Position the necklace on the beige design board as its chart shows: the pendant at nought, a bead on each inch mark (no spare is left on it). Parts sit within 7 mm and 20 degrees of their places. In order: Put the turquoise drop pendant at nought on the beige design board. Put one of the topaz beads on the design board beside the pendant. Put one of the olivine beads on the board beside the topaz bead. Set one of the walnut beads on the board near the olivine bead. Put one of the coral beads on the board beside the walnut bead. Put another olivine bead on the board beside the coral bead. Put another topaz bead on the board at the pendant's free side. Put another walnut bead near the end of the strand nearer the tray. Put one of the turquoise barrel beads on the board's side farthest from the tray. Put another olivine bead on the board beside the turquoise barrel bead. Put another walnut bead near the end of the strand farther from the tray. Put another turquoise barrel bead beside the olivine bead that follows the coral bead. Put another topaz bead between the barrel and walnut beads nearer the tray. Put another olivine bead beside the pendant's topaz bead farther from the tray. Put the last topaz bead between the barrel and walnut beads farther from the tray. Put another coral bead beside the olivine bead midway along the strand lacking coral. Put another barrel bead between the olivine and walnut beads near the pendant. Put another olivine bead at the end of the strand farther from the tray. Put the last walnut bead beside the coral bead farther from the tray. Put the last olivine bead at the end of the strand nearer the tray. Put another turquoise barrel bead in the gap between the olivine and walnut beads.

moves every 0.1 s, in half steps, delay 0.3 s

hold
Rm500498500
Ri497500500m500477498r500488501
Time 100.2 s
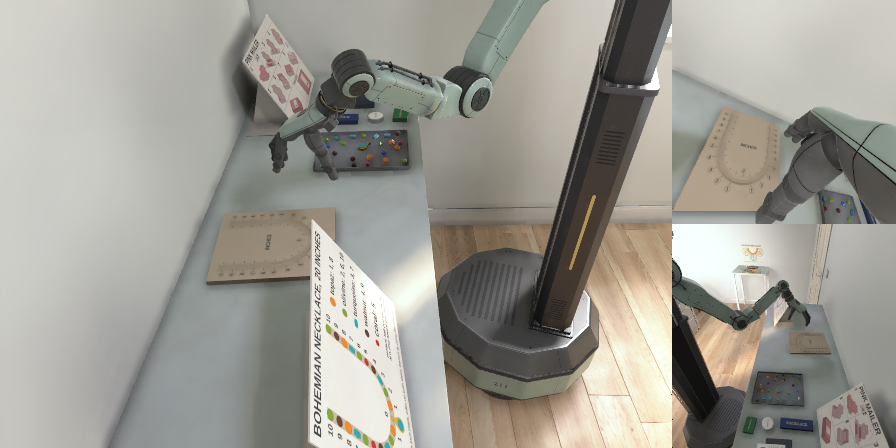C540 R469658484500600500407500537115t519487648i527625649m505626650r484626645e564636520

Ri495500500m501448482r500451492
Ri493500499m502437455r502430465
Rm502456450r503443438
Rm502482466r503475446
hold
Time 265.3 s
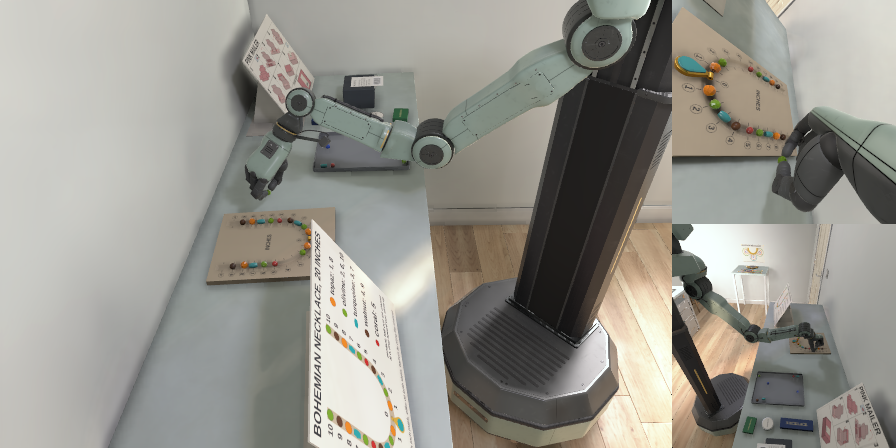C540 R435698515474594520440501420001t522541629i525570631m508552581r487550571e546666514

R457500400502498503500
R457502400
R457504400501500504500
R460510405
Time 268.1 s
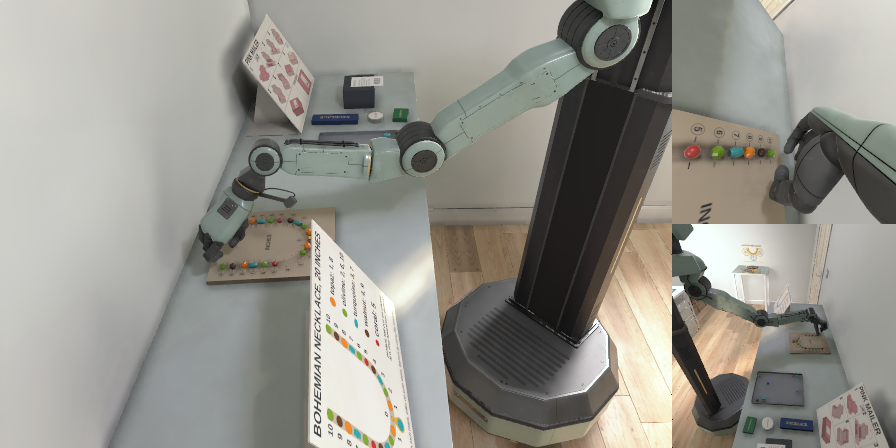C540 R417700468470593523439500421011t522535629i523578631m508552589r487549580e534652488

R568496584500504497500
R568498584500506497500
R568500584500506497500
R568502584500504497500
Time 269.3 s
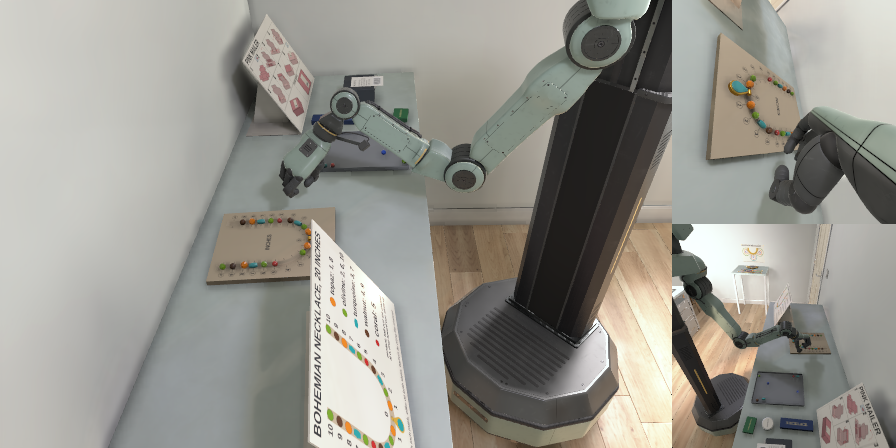C540 R461697521471592525432499427011t522535629i523578631m508552589r487549580e566683510

R567502585502506499500
R570504585502506499500
R570502585500504497500
R570502585500504497500
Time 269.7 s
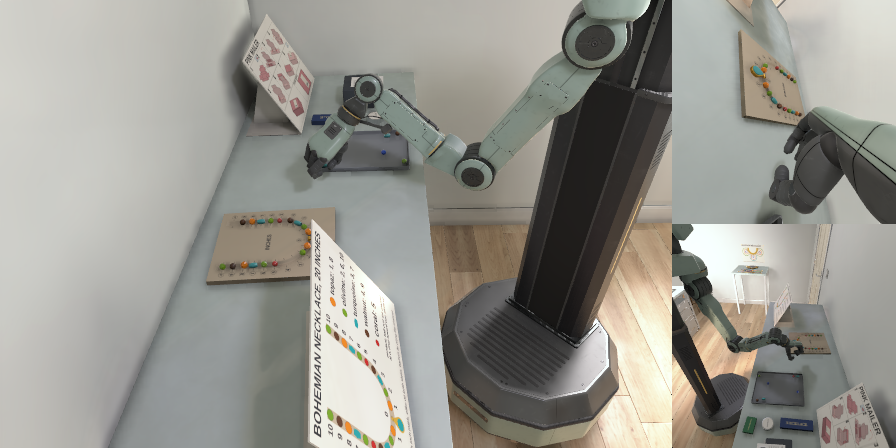C540 R477697540473593526429499429011t522535629i523578631m508552589r487549580e575687516

R568504587500506497500
R568504587500506497500
R568504584502504499500
R570506585502504499500
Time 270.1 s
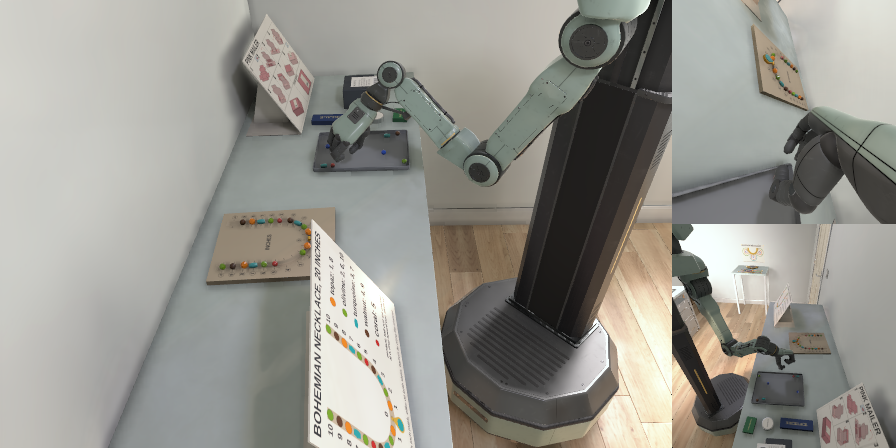C540 R492698559474592527427499432011t522535629i523578631m508552589r487549580e583689522

R570506585499506498500
R568506584499506498500
R568506584502506499500
R566506581
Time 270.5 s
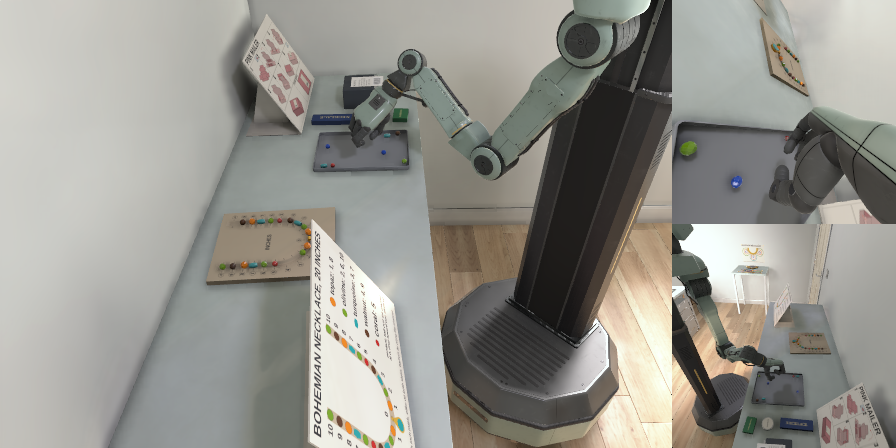C540 R510699580475593528424499434011t522535629i523578631m508552589r487549580e591689530

R559506571500504497500
R547506559500504497500
R534504542
R521502524502502499500
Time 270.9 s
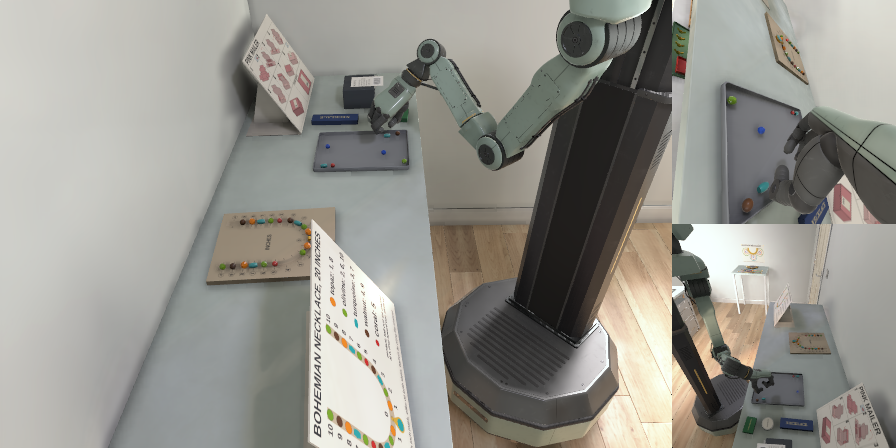C540 R523700596475593529423499437011t522535629i523578631m508552589r487549580e595687536

R508500511
hold
hold
hold
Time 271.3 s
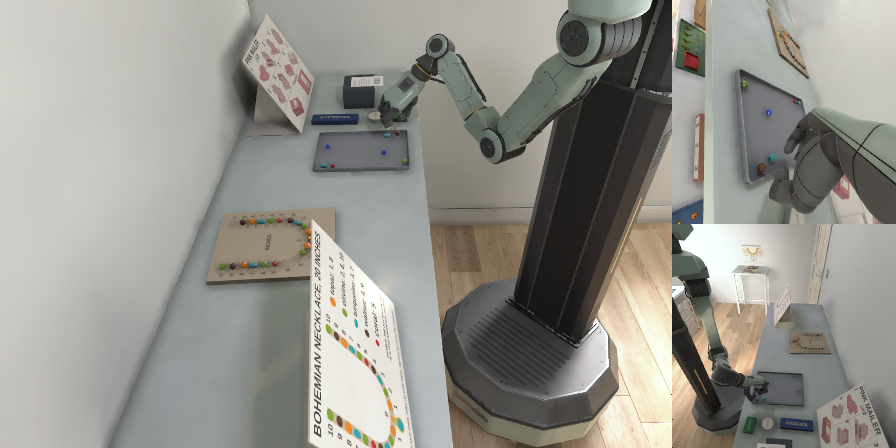C540 R530701604477593529422500438011t522535629i523578631m508552589r487549580e597685541

hold
R502516499
R502530499
R500534500498500501500
R500532500
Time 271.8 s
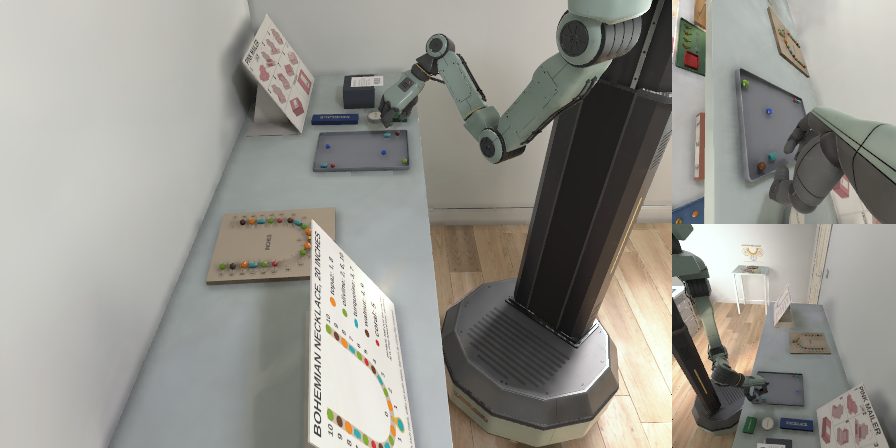C540 R530701604477593530422500438011t522535629i523578631m508552589r487549580e597685541

R502524499
R500514497
R495508496
R491504494
